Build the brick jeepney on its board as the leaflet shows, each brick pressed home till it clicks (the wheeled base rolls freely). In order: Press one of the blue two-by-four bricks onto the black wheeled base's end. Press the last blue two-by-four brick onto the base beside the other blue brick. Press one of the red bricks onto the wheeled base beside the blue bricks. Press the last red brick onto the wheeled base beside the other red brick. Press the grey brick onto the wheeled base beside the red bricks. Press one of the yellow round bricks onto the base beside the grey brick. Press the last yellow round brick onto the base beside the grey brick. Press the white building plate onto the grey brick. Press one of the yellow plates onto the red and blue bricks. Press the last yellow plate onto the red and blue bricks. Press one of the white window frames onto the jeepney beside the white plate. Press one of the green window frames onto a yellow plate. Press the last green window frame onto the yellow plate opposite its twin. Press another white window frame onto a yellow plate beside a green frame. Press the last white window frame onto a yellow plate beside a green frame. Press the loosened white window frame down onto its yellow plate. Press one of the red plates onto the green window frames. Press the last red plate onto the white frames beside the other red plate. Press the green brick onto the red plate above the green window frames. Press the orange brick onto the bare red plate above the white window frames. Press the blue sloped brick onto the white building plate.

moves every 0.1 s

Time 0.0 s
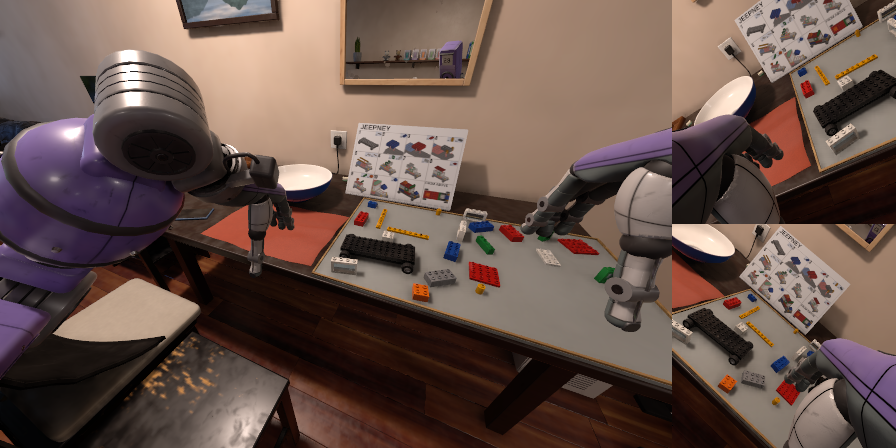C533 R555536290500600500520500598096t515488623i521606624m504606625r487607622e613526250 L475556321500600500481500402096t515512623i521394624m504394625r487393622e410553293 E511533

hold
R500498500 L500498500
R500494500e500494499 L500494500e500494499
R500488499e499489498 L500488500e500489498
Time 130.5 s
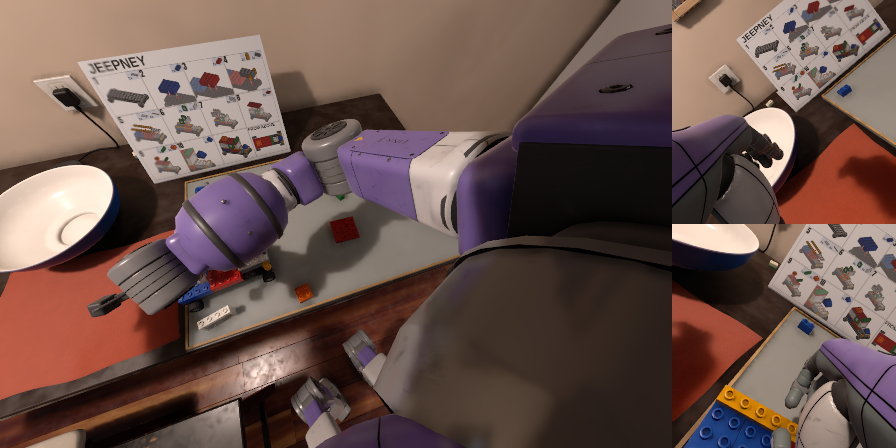C561 R429616289495600496462502592012t518528606i517566607m507544574r490540566e502565316 L373579263500600500519500402096t515512623i521394624m504394625r487393622e396530167 E459561

R504495491506500492500
R509500486
R508504489
R503506496e499500499
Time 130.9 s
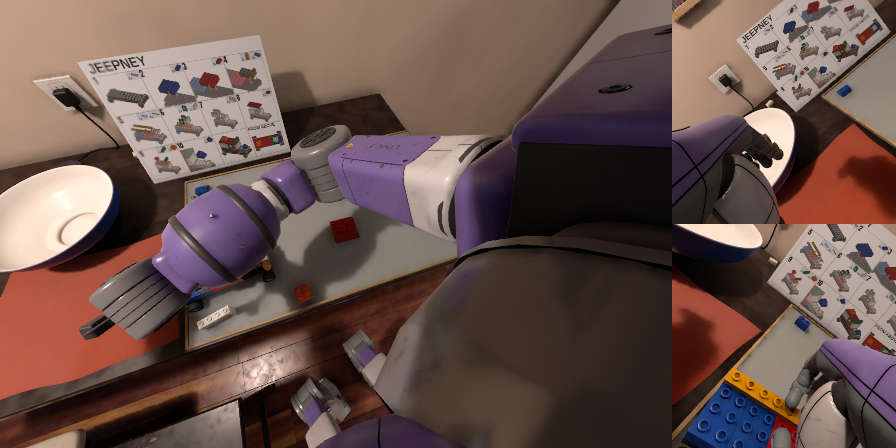C561 R432616285500600500462500592012t518528606i517566607m507544574r490540566e498566313 L373579263500600500519500402096t515512623i521394624m504394625r487393622e396530167 E459561

R500509499
R499511500
R501514500
R502517499i500501503
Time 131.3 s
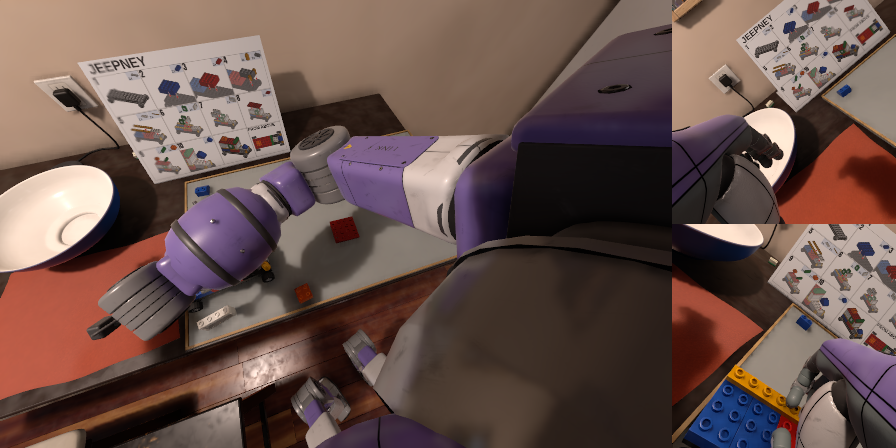C561 R431619286499600501462499592011t518528606i518565604m507544574r490540566e497566312 L372579263500600500519500402096t515512623i521394624m504394625r487393622e395530167 E459561

R502515498i499502505
hold
R503513498i499503507
Ri499504508
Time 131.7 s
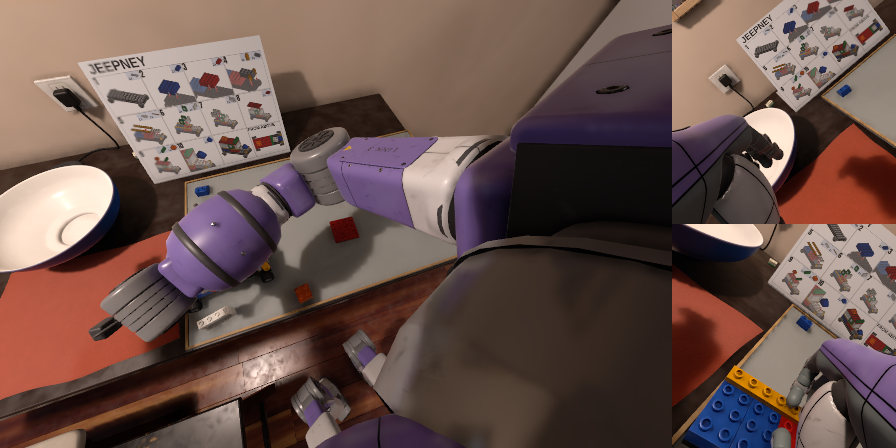C561 R431619286498600501462498592011t518528606i518564603m507544574r490540566e497566312 L372579263500600500519500402096t515512623i521394624m504394625r487393622e395530168 E459561

Ri498504509
R503512498i498505510
R503505498
R503497498i498506509
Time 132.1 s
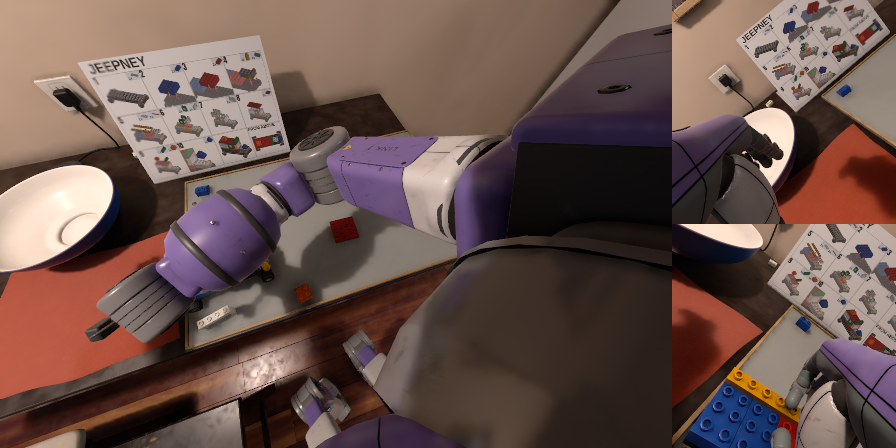C561 R431618285499600501462498592012t518528606i517565609m507544574r490540566e497566312 L373579263500600500519500402096t515512623i521394624m504394625r487393622e395530167 E459561

R503493499
R501491501
R500493502i500503501
R500496500i501498496
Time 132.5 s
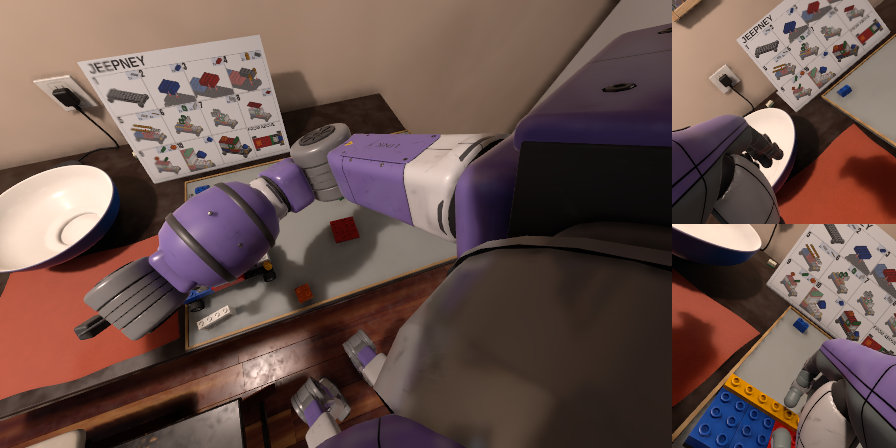C561 R432615285500600500462500592014t518528606i516570613m507544574r490540566e497565313 L373579263500600500519500402096t515512623i521394624m504394625r487393622e396530167 E459561

Ri501496494
hold
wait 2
R500501500 L500501500
R500502500e499495500 L500502500
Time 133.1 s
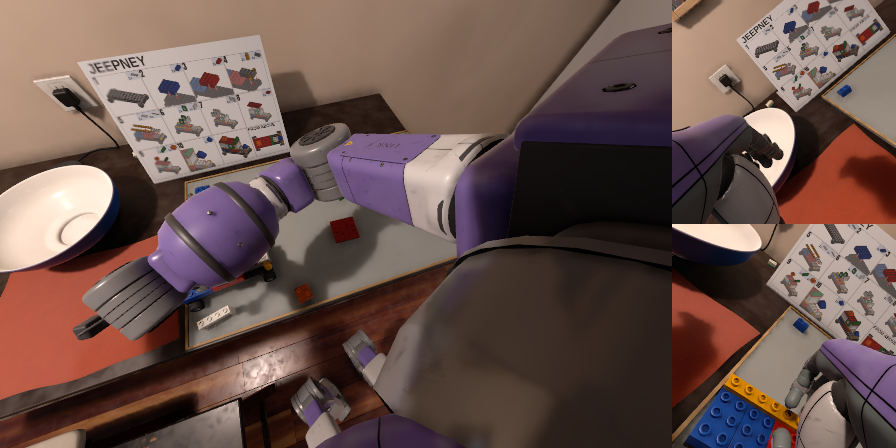C561 R432614285500600500462500592012t518528606i517566608m507544574r490540566e497565313 L373579263500600500519500402096t515512623i521394624m504394625r487393622e396530167 E459561

R500502500e501492499 L500502500e501494501
R500501500e503489496 Le501490501
Re504487494 Le501487501
Re504485494 Le502486502
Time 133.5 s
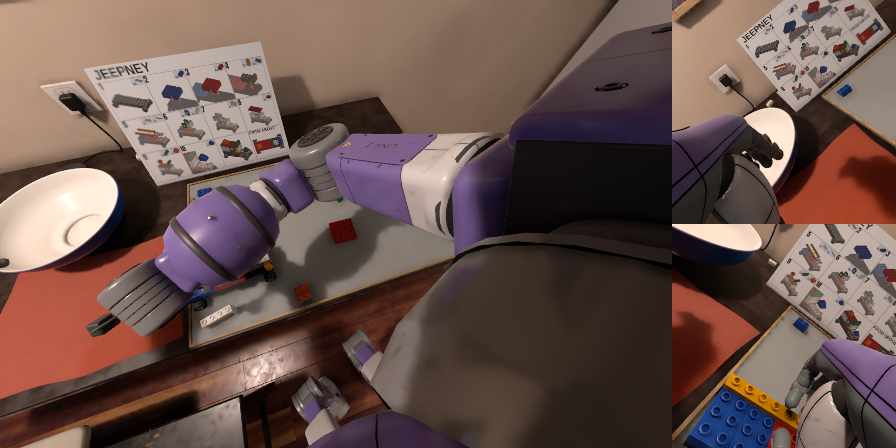C561 R431620286500600500462500592012t518528606i517566608m507544574r490540566e497566313 L371584264500600500519500402096t515512623i521394624m504394625r487393622e395531169 E459561

R500501500e504486493 L500501500e502486502
R500500500e504488494 Le502488502
R500499500e503490495 L500499500e501490501
Re502494498
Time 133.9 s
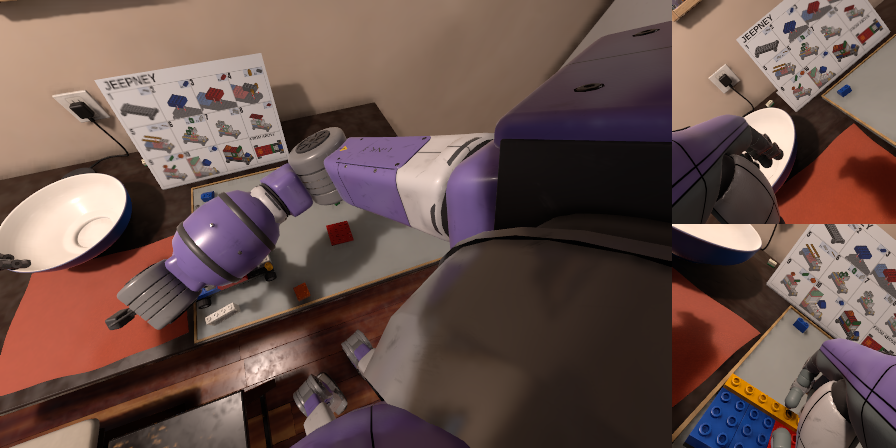C561 R429627289500600500462500592012t518528606i517566608m507544574r490540566e496567312 L369591266500600500519500402096t515512623i521394624m504394625r487393622e394533172 E459561

hold
hold
hold
hold
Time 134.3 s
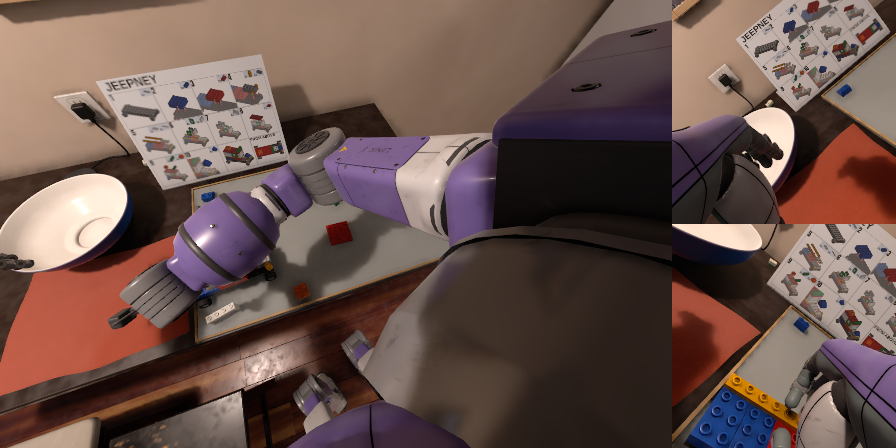C561 R428627289500600499462500592012t518528606i517566608m507544574r490540566e496567312 L369591266500600500519500402096t515512623i521394624m504394625r487393622e393533172 E459561

R505494510500501502500t500498500i500501500
R510489522499501504500
R515492535497502506500i500501500
R518500542496503507500e540494527
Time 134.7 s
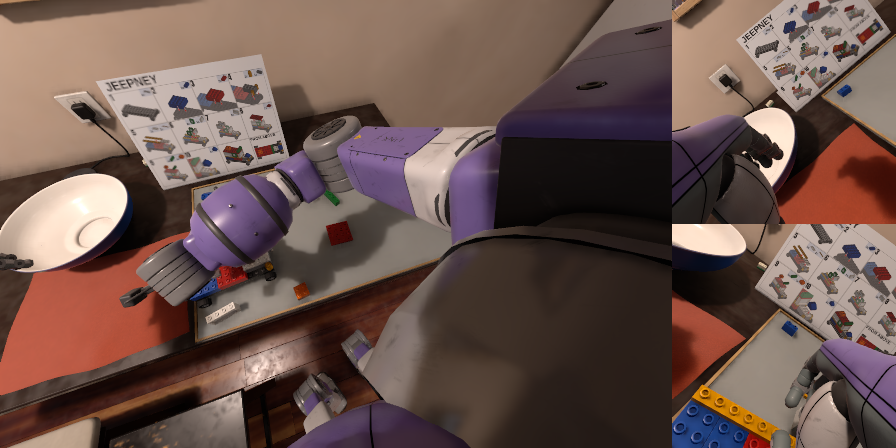C561 R432624297495600498463500593014t518526606i517567608m507544574r490540566e504566319 L369591266500600500519500402096t515512623i521394624m504394625r487393622e394533172 E459561

R521506546497503508500e544494526
R520508545497503509500e545495521
R520510545497503509500e545496517
R520511544498503508500e542496512
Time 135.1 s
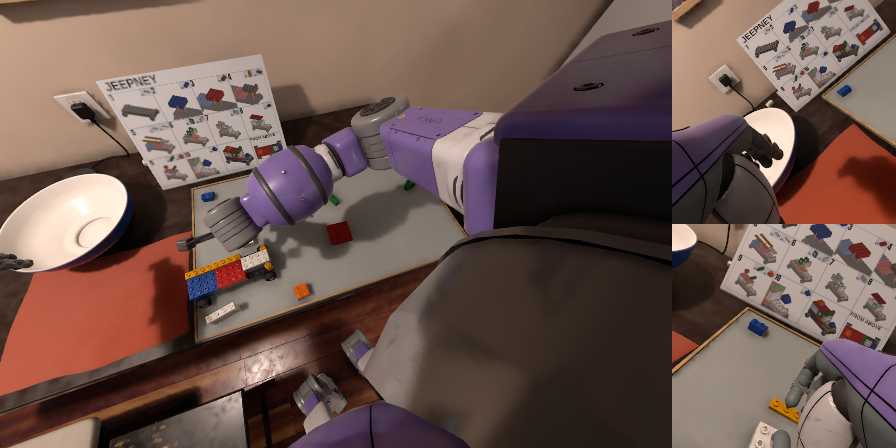C561 R440627316482598493467500595014t518526606i517567608m507544574r490540566e523563329 L369591266500600500519500402096t515512623i521394624m504394625r487393622e393533172 E459561

R518513539498502507500e535497508
R514514533498502506500
R510516522499502504500
R507515514499501503500
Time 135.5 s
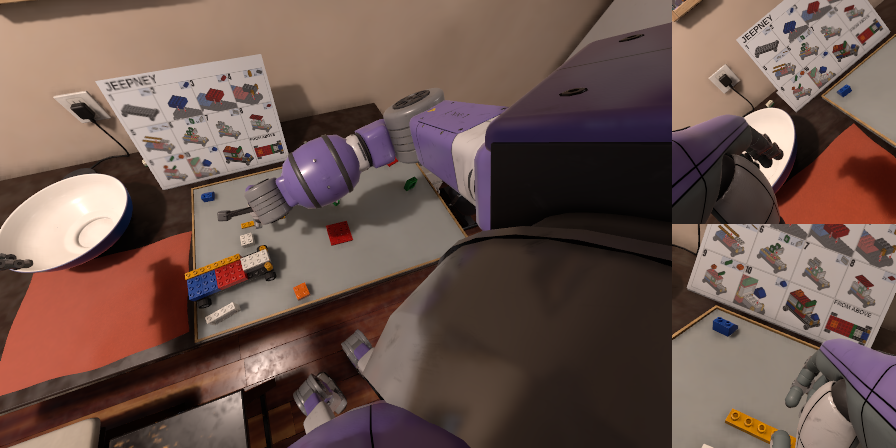C561 R446633330474596492470500595014t518526606i517567608m507544574r490540566e535563330 L369591266500600500519500402096t515512623i521394624m504394625r487393622e393533172 E459561

R503509507
R501503502
hold
hold
hold
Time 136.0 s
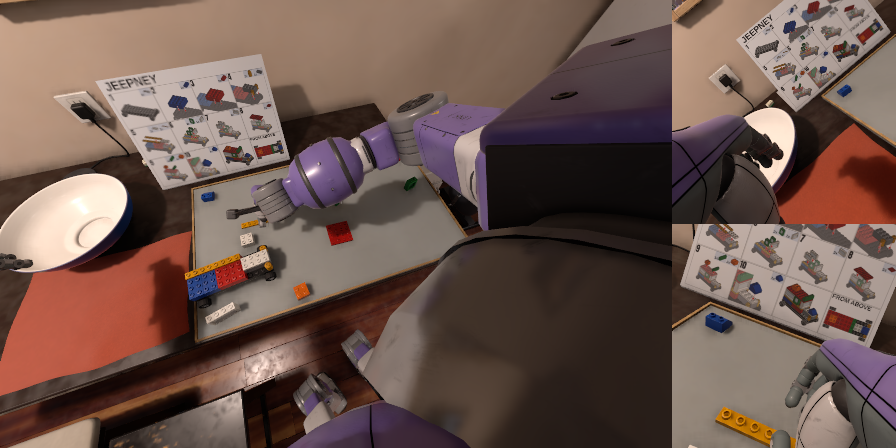C561 R447636332472596491470500595014t518526606i517567608m507544574r490540566e536564330 L369591266500600500519500402096t515512623i521394624m504394625r487393622e394533172 E459561

R500510500
R500520499
R500521499
R499515500e496505496
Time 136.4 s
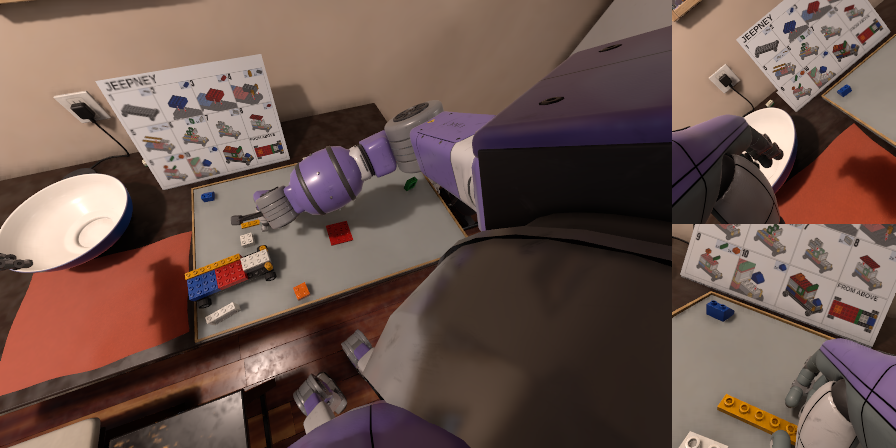C561 R447642332473596491470501595014t518526606i517567608m507544574r490540566e535567328 L369591266500600500519500402096t515512623i521394624m504394625r487393622e394533172 E459561

R500510501e497503498
R500507500500501501500e498503498
hold
R500501500
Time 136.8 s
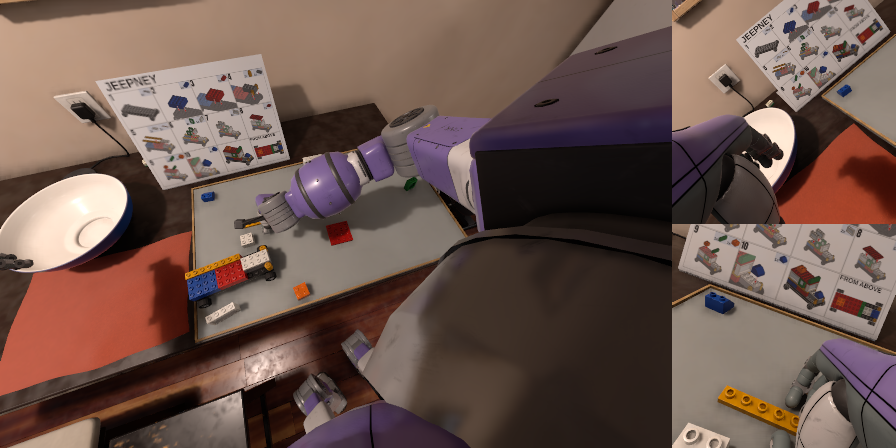C561 R447645332472596491471500596014t518526606i517567608m507544574r490540566e535568328 L369591266500600500519500402096t515512623i521394624m504394625r487393622e393533172 E459561

hold
hold
hold
Rt500505500i501495500
hold
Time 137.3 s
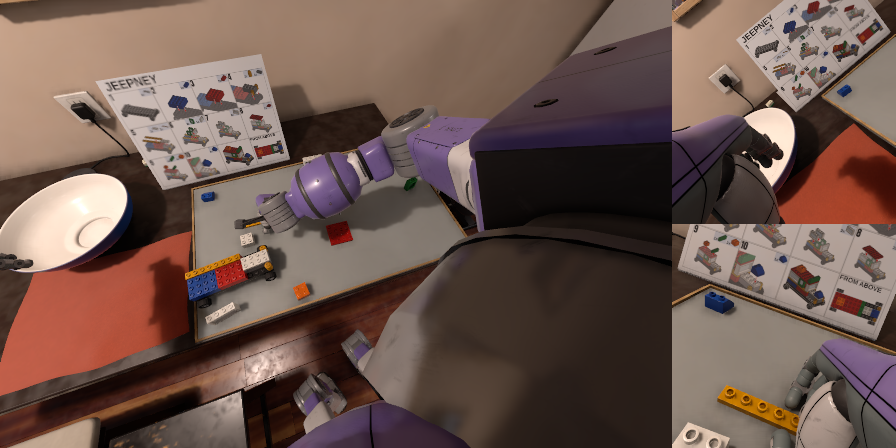C561 R447645332472596491471500596011t518528606i518565608m507544574r490540566e535568327 L369591266500600500519500402096t515512623i521394624m504394625r487393622e393533172 E459561

Ri500495500
Rt500502500i500495500
Ri500495500
Rt500502500i501495500
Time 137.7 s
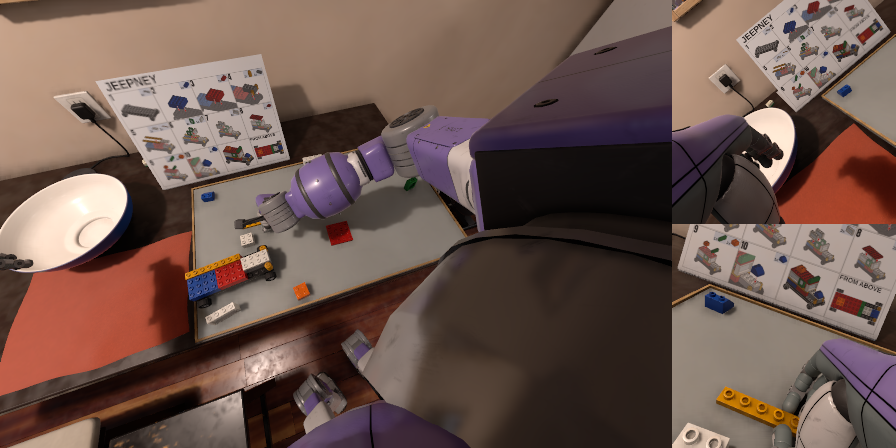C561 R447645332472595491471500596005t518531607i518559608m507544574r490540566e535568327 L369591266500600500519500402096t515512623i521394624m504394625r487393622e393533172 E459561

Rt500501500i500499500
Rt500501499i500498498m500500499r500500499
Rt500503498i500497497m500500497r500500497
hold
R500498500i501495498m500500497r500500497
